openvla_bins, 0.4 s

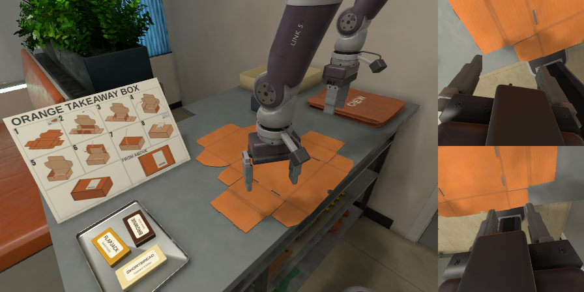R 340 -116 690, 5 85 53, 74 -39 55, 50. L 119 78 536, 8 81 58, 99 -14 5, 94. Base. Camera 498, -7 -83 -56

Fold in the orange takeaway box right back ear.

110 141 175 126 126 132 135 137 127 168 136 176 160 255 128 128 128
